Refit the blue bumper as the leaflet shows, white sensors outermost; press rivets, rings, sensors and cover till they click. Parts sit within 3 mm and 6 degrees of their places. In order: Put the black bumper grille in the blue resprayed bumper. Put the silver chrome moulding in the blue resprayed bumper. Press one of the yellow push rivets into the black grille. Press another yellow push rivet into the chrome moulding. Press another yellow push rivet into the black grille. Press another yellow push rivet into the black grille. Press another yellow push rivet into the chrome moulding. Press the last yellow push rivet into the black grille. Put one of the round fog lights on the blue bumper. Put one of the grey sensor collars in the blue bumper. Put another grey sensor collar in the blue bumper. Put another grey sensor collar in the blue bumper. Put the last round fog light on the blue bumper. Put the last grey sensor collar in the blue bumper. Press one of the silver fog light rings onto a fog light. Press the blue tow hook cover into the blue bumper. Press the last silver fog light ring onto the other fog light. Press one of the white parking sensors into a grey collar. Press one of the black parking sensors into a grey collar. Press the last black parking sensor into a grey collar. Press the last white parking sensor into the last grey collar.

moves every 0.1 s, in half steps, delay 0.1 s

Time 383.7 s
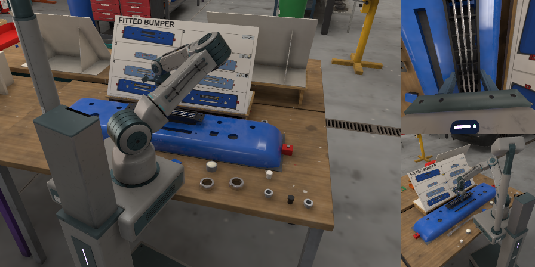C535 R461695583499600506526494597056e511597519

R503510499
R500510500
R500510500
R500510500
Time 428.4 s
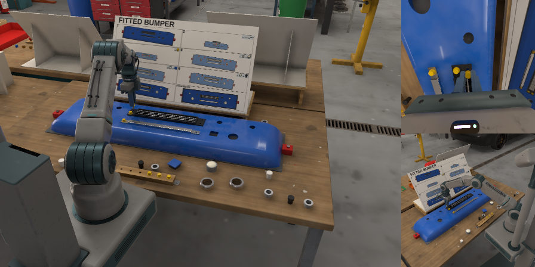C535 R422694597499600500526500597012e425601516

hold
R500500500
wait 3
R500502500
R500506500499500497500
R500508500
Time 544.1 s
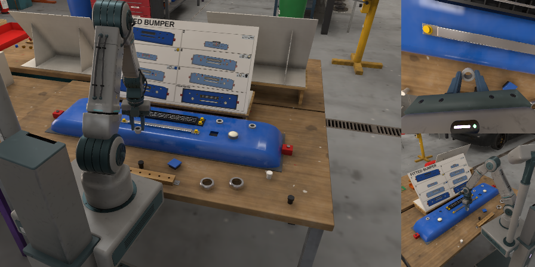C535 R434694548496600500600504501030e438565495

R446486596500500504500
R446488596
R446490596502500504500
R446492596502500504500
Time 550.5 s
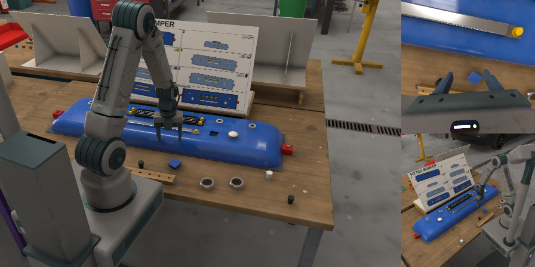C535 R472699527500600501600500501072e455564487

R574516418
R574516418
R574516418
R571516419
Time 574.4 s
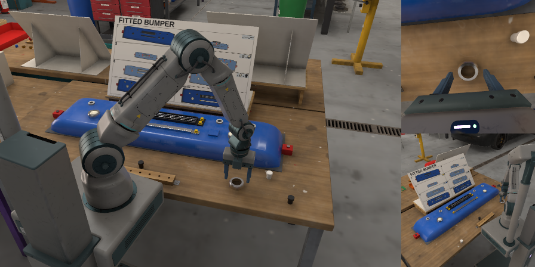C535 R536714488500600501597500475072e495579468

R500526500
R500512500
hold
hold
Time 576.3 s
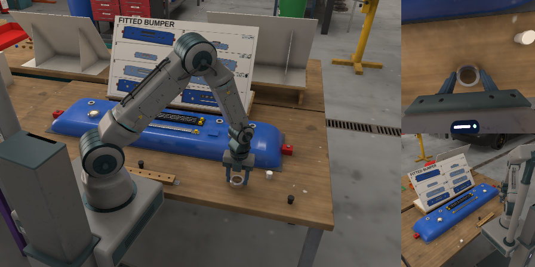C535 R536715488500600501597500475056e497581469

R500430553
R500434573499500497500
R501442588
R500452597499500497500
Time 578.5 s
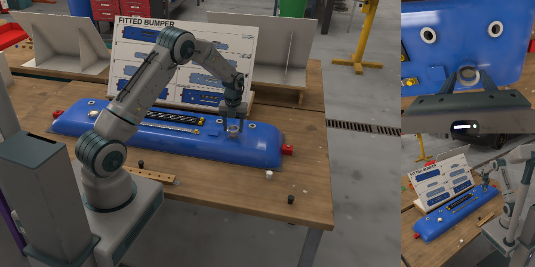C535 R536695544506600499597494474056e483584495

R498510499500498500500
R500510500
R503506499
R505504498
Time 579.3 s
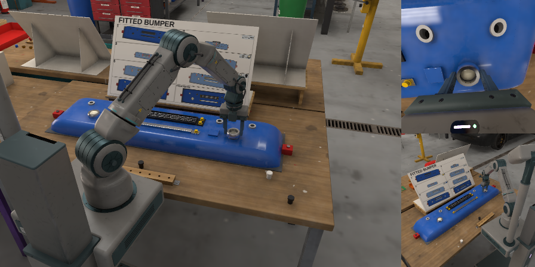C535 R537699543503600499597497475056e486587495

R498510499
R498512499
R500512500
R500514500
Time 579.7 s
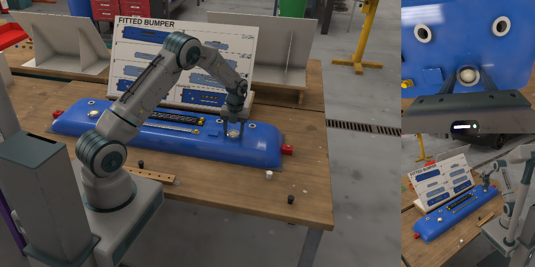C535 R537701543500600500597500475056e487588495

R500518500
R500524500
R500528500
R502500501
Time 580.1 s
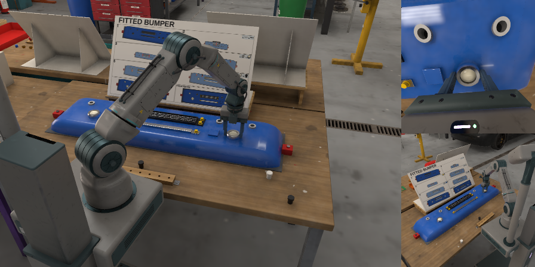C535 R537701543500600501597500475057e488589495

R500498500
hold
hold
hold
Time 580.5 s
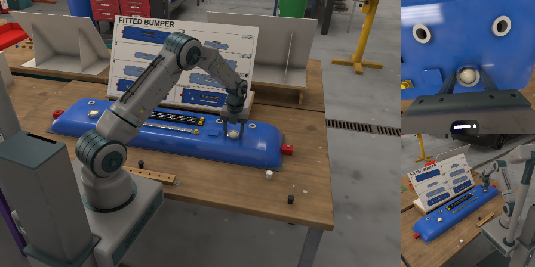C535 R537701543500600500597500475056e487589495

hold
R500496500
R500494500
hold
hold
R500500500
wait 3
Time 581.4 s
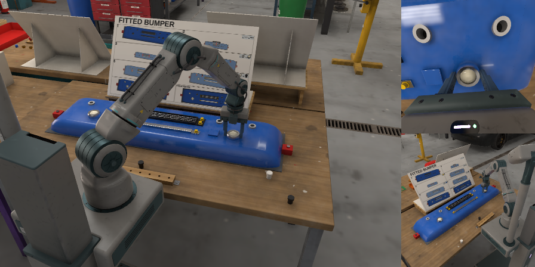C535 R537701543500600500597500475056e487589495

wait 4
R500500500500500500513
hold
hold
hold
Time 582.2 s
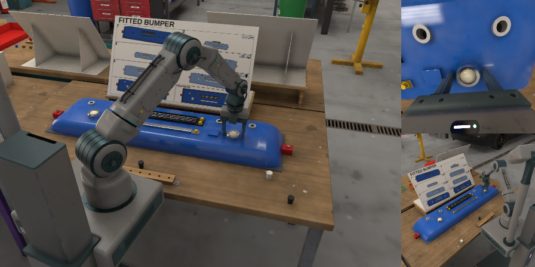C535 R537701543500600500597500475069e487589495

R500498500
R498488499
R499476497
R506466490
R516464479
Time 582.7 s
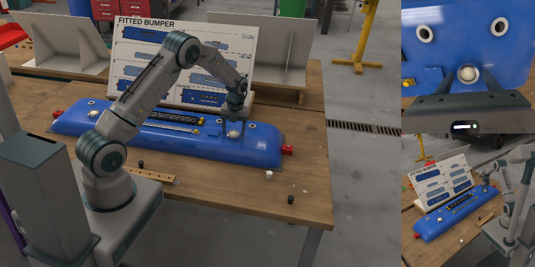C535 R537698543500600500597500475069e487587494

R534474457
R547486437
R559500421
R563508416
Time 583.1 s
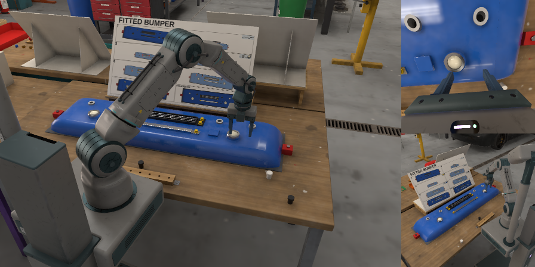C535 R544693533500600500597500475069e488584488

R564516415499500502500
R563518416
R563522416
R559524421
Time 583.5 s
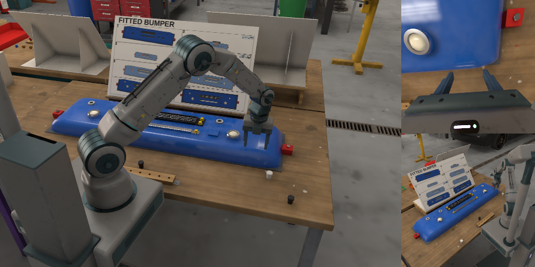C535 R558697515499600500597500475069e496586480

R552524428
R545522440
R535524455
R525522468
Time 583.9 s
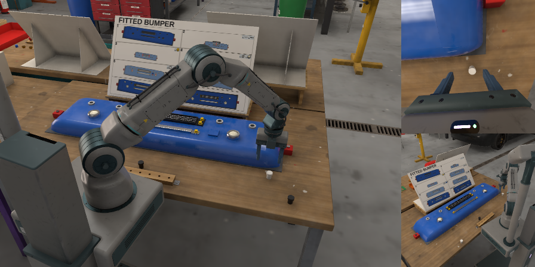C535 R568702501499600500597501475069e504591472

R512520484502500501500
R503514495
hold
R499502502
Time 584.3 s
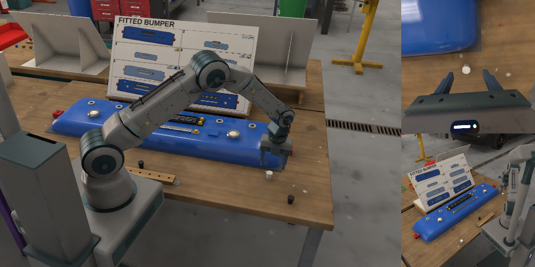C535 R571706498499600501597501475069e507594470

hold
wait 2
R497508501498500499468
R496518500
R494530499
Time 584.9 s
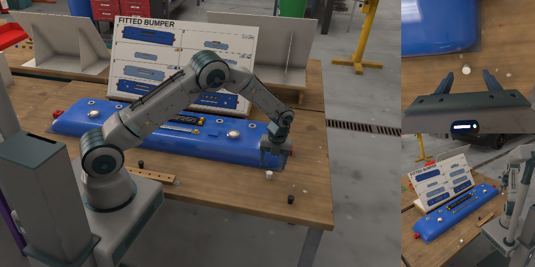C535 R571706498499600501597501475069e507594470

R493536496501500498500
R495532497
R497522498
R500510500
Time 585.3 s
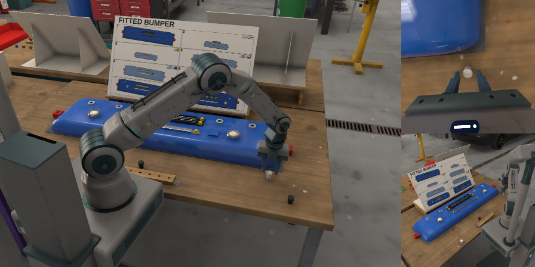C535 R569713497500600500597500475037e508597471

R500504500
hold
hold
R500498500500500500462
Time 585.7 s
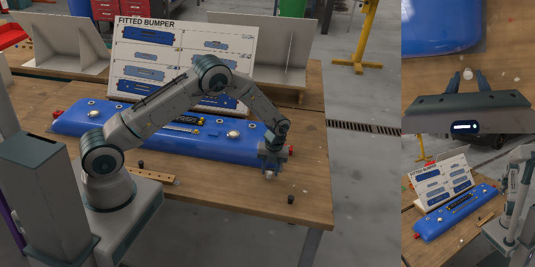C535 R569714497500600500597500475037e509598471

hold
hold
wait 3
R499490502
R501476503
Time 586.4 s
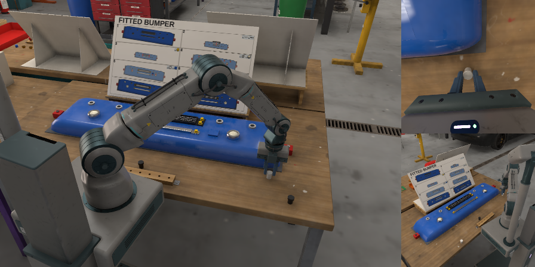C535 R569714497500600500597500475022e508597471

R499450506499500497500
R498432515
R494420536499500497500
R491420557499500497500
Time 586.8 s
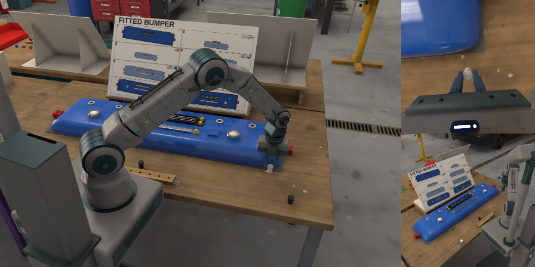C535 R569707498501600500597499475022e505592471

R487432580498500496500
R486450593498500496500
R485468600498500496500
R486478602500500496500
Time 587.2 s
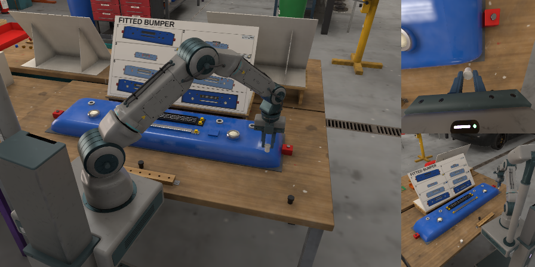C535 R567692511504600499597496475022e498587478

R484488606500500496500
R483496608500500496500
R484502606498500495500
R484506601
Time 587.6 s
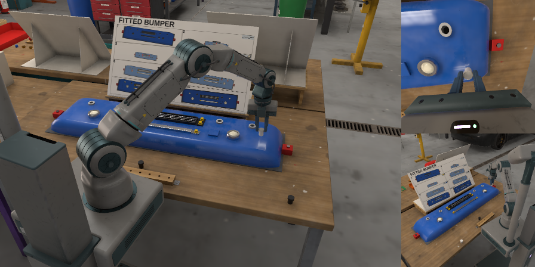C535 R563688536507600498597493475022e495593490

R486510591499500497500
R488512578500500496500
R491510561
R492510546
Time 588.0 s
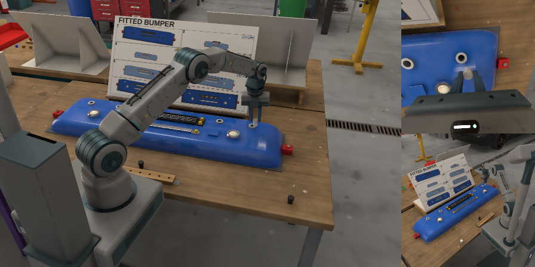C535 R561689555509600497596490475022e493604501

R497512526
R501514507
R500508500
hold
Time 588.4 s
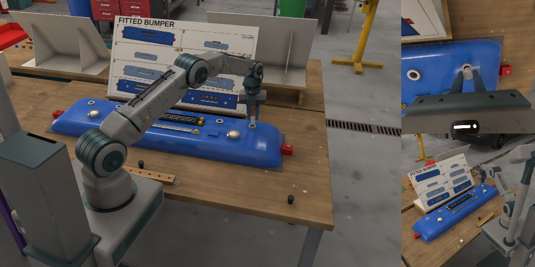C535 R560692562510599497596490475022e493609505

hold
hold
R501500498
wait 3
R500502500
R500506500
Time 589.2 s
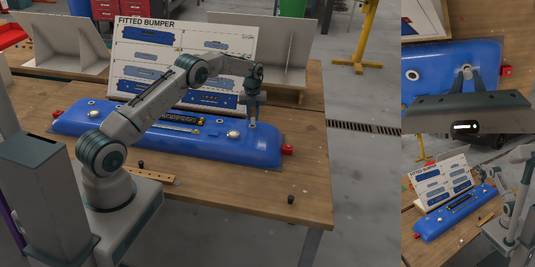C535 R560692561510599498596490475022e493609504

R500510500
R500512500
R498510499
R497506501
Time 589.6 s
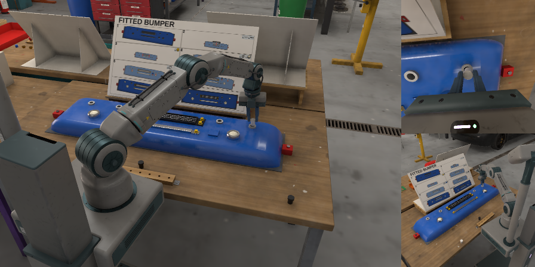C535 R560694561510599498596490475022e493610505

R497502501502500501500
R498504499502500508500
R501506498503500515500
R503510499503500515500
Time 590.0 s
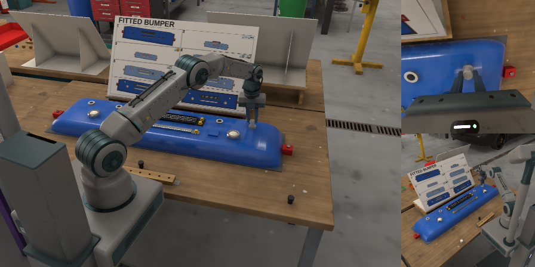C535 R560695561508600498596492475022e494611504

R503510499503500511500
R503510499
R500512500
R499512502
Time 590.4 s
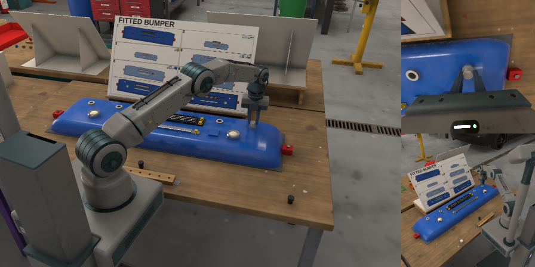C535 R560697561500600500597500474022e498617503

R499510502
R500510500
R500512500
R500516500
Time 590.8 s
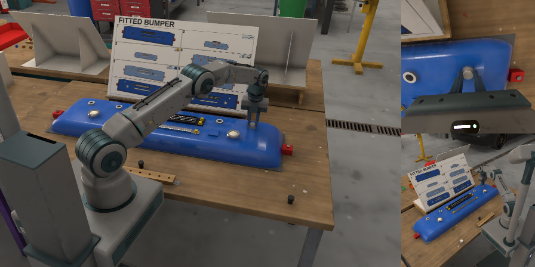C535 R560699561500600500597500475022e498618504

R500520500
R500526500
R500530500
hold
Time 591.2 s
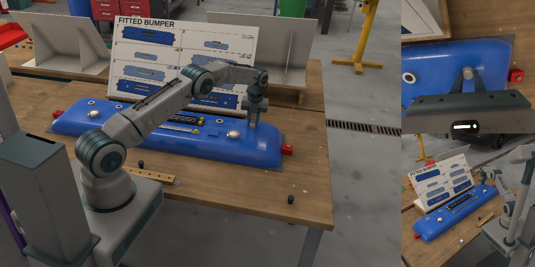C535 R560700561501600501597500474023e498618504

R500502500
hold
hold
hold
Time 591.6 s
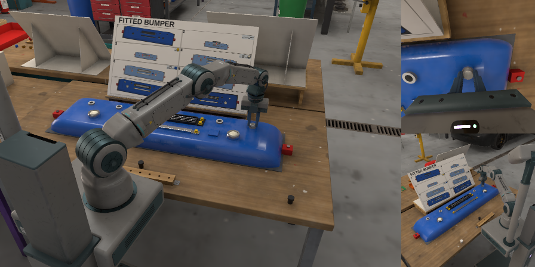C535 R560700561500600500597500474023e498618504

hold
hold
R498502499500500500510
R498502499500500500507
hold
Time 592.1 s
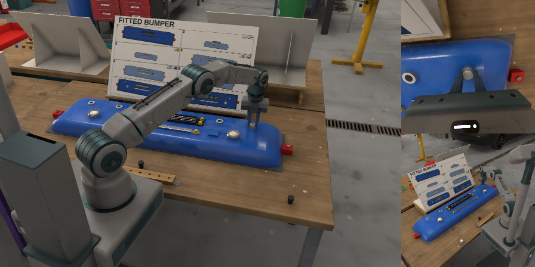C535 R560700561500600500597500474023e498618504

hold
R500494500
R500484500
R502478488
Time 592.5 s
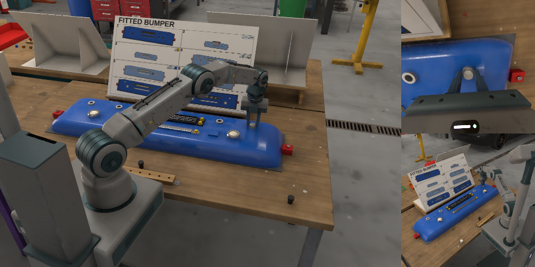C535 R560700561500600500597500474030e498617504

R507484463
R514492434
R520498412
R523500398
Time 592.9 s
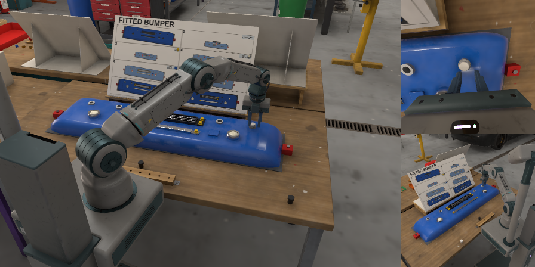C535 R561697554500600500597500475030e498610499

R524502392
R524504392
R523504394
R523504394
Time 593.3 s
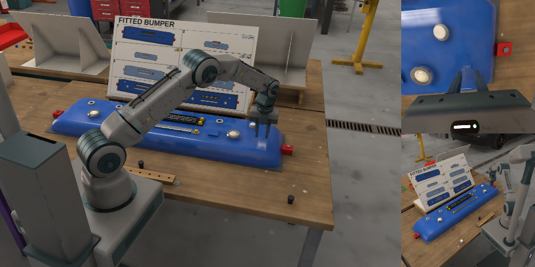C535 R566697532500600501597500475030e501599488

R524506392
R524508392499500502500
R524506392
R523508394
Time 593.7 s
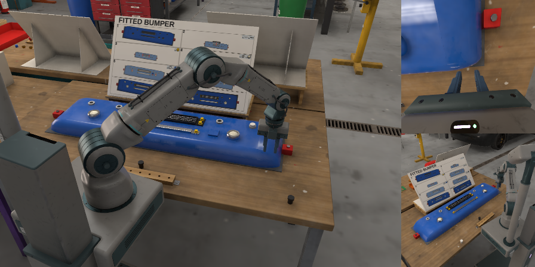C535 R571698510500600500597500475030e504594476

R523508394
R523508394
R523508394
R522510400
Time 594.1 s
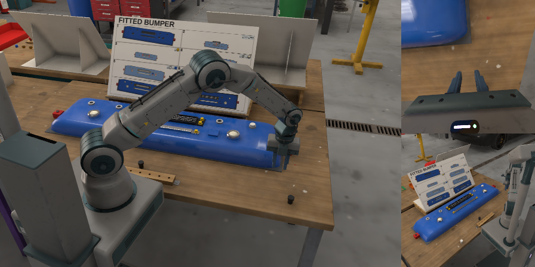C535 R575700490500600500597500475030e507592464

R520512412
R516512426
R514512443
R509514464
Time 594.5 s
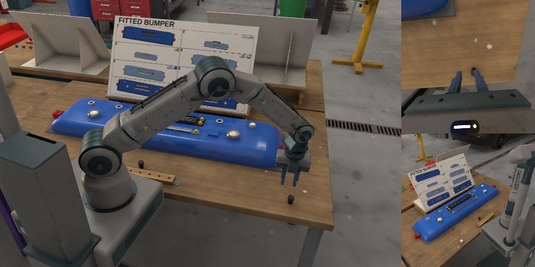C535 R580703469500600500597500475030e510593454

R503516483
R500512496
R500506500
R500502500
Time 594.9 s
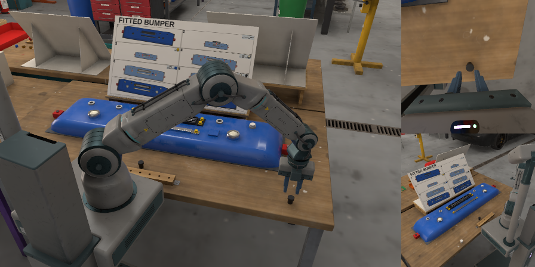C535 R581705464500600500597500475030e512594452

hold
hold
hold
R500500500502500501508
hold
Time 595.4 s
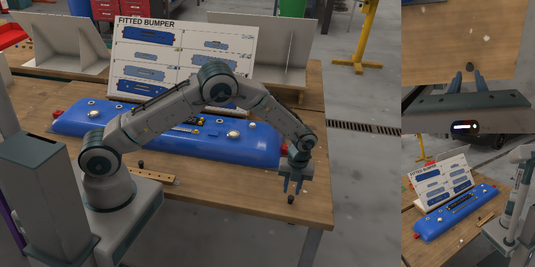C535 R581706464500600500597500475030e512594452

hold
hold
R502502501
R502510501
R503522502
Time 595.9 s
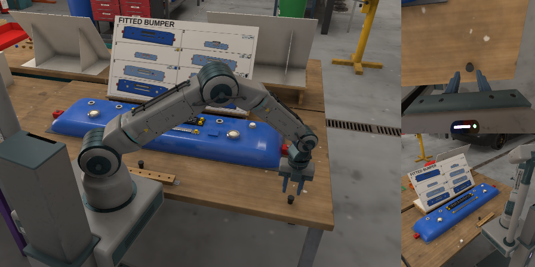C535 R581706464500600501597501475038e512595451

R508534502
R508536502
R504528500
R500516500
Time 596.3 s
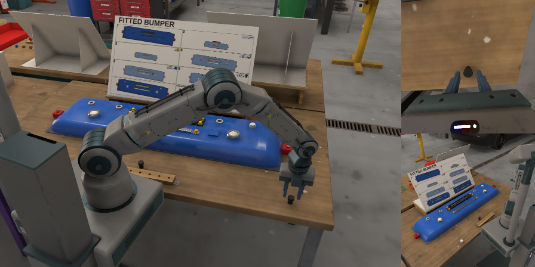C535 R583713464499600501597501475038e515599452

R500506500
hold
hold
R500500500500500500462
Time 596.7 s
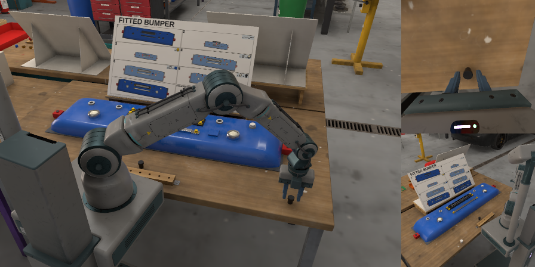C535 R583714464499600501597501475038e515601452

hold
hold
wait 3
R499488502
R496476507
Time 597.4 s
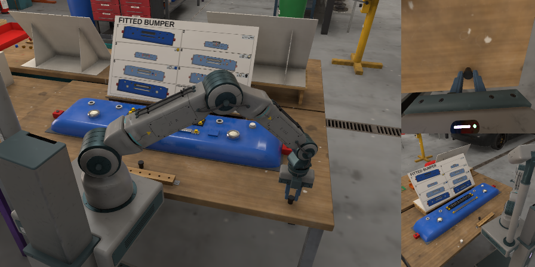C535 R583714464499600501597501475022e515601452

R485462526501500498500
R471458548499500497500
R460458571
R452460585498500499500
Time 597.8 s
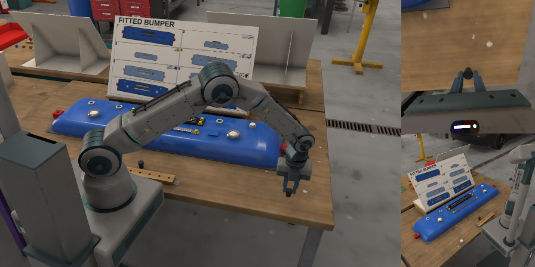C535 R580707469501600501597500475022e512595455

R448462592499500497500
R447466594
R447470594499500497500
R449472595
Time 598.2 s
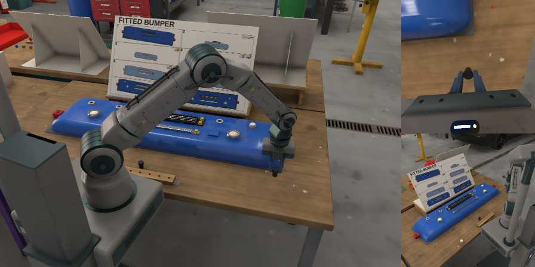C535 R571700486502600500597498475022e503586465

R448472597
R446474596499500497500
R447476594
R446476596499498497500
